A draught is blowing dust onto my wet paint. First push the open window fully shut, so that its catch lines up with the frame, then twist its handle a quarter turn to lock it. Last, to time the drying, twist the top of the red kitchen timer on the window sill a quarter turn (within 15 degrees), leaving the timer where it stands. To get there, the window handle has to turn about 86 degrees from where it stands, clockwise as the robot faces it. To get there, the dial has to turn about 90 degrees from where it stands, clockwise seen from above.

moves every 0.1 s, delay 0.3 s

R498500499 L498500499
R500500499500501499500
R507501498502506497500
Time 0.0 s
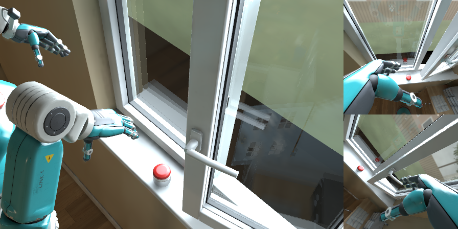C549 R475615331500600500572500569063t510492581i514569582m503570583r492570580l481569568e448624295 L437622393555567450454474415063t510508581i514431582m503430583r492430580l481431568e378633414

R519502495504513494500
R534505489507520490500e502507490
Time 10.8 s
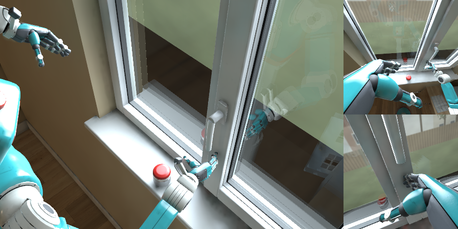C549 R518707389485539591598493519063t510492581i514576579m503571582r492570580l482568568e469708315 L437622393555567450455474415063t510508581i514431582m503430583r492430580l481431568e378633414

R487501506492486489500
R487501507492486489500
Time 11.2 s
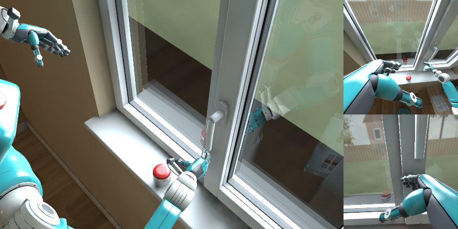C549 R512708391474554580588480542063t510492581i514570582m503570582r492570580l482568568e472705313 L437622393555567450455474415063t510508581i514431582m503430583r492430580l481431568e378633414

R488501507492485489500
R488501507492485490500
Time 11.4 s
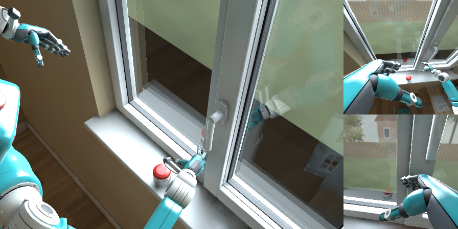C549 R510709392471559576583477550063t510492581i514570582m503570582r492570580l482568568e473704314 L437622393555567450455474415063t510508581i514431582m503430583r492430580l481431568e378633414

R488501507492486490500
R488501507492486489500
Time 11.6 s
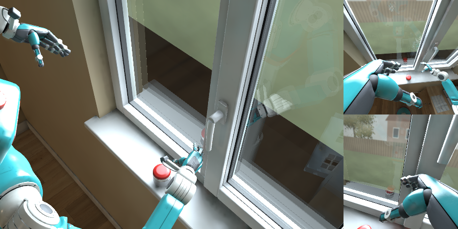C549 R508709393468565569575473560063t510492581i514570582m503570582r492570580l482568568e475702316 L437622393555567450455474415063t510508581i514431582m503430583r492430580l481431568e378633414

R488501508493486489500
R488501508493486489500
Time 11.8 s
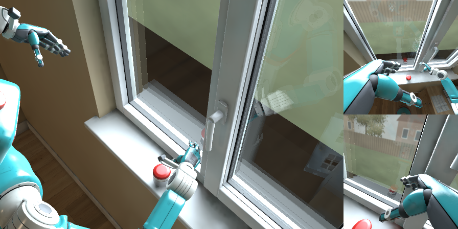C549 R506710395466572561567472569063t510492581i514570582m503570582r492570580l482568568e476701318 L437622393555567450455474415063t510508581i514431582m503430583r492430580l481431568e378633414

R488501508492486489500
R489501508492486489500
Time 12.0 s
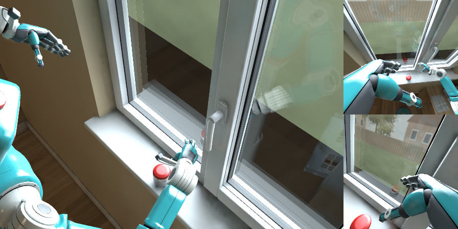C549 R504711396467577554557471577063t510492581i514570582m503570582r492570580l482568568e476700320 L437622393555567450455474415063t510508581i514431582m503430583r492430580l481431568e378633414

R489501509492486489500
R489502509492486489500
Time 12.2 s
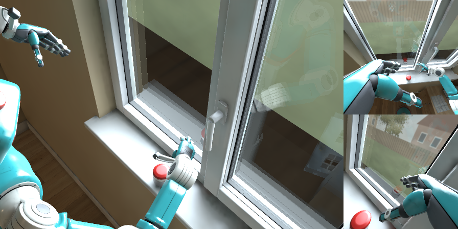C549 R502711398468583546546471584063t510492581i514570582m503570582r492570580l482568568e477699322 L437622393555567450455474415063t510508581i514431582m503430583r492430580l481431568e378633414

R489502508492486489500
R489502508492486489500
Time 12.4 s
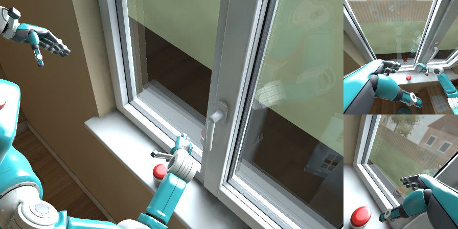C549 R500712400471589535532474591063t510492581i514570582m503570582r492570580l482568568e478697326 L437622393555567450455474415063t510508581i514431582m503430583r492430580l481431568e378633414

R489501509492486489500
R489501509493486489500
